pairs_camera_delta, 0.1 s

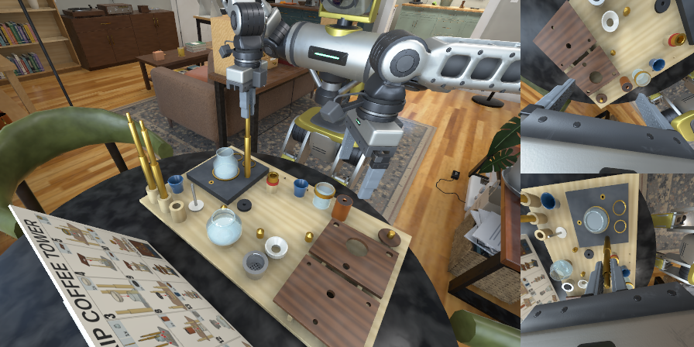R -34 -165 641, -4 77 64, 53 -53 67, 13. L 185 -5 472, -4 77 64, -2 -64 77, 110. Base. Camera 1296, 4 -77 -64

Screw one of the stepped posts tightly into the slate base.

R: position x=+0 y=+1 z=+1 rotation rx=-0.1 ry=+1.9 rz=+1.6 grip=-13 | L: position x=+0 y=+0 z=+0 | base forward=+0 left=+0 turn_left=+0.0
